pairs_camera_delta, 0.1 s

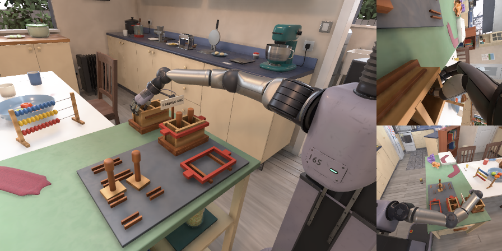R -218 -61 976, -33 63 71, -70 34 -63, 21, tips 12 22 105, 18 55 105, 3 55 105, -11 55 103. Base. Camera 514, 5 -87 -48

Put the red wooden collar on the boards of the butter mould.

position x=+0 y=+0 z=+0 grip=+6 thumb thumb_x=+0 thumb_y=-3 thumb_z=-1 index index_x=+0 index_y=+3 index_z=+0 middle middle_x=+0 middle_y=+3 middle_z=+0 ring ring_x=+1 ring_y=+4 ring_z=+0 | base forward=+0 left=+0 turn_left=+0.0
